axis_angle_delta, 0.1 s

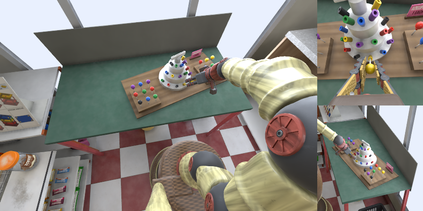R 494 -60 118, 47 24 -85, 33 -94 -8, 21. Camera 37 183 721, 47 -5 -88, -11 -99 0

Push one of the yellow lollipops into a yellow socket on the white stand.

position: 0.5 0.3 -1.0; rotation: -0.35 0.85 -0.40 0.4; gripper: 1.1
